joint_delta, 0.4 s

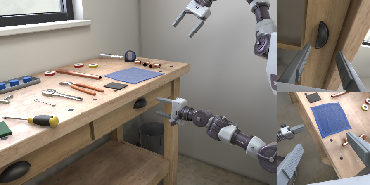R joints 25 131 10 123 -55 27 -73, 415 -386 381, 67 4 -74, 44 -82 36, 104. L joints 26 -6 -54 87 6 -18 -77, 572 -251 53, 69 -72 1, -4 -2 100, 58. Torso joints 523. Camera 813 847 523, -13 -93 -34, -99 15 -3

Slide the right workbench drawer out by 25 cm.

R501499499501500499500500 L508474503455511512511500
